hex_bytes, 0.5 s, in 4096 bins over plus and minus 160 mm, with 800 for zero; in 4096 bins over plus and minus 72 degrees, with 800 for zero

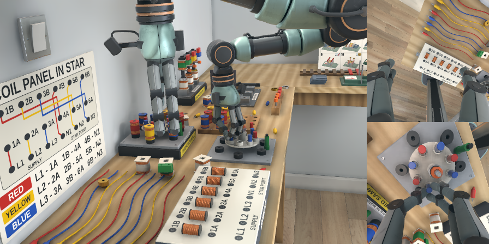R 107 425 1110, 7 100 -3, 69 -7 -72, 0, tips 0 -9 145, 12 13 147, -12 4 145. L -46 207 663, 0 100 0, -13 0 99, 126, tips 0 75 145, 12 -74 147, -12 -74 147. Base. Camera 1288, -2 32 95, 100 5 0

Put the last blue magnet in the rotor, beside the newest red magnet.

7FD7FF7F6800800800F2A80079581D800893822800837800800800800800800800000800800800800800800800800800800800800
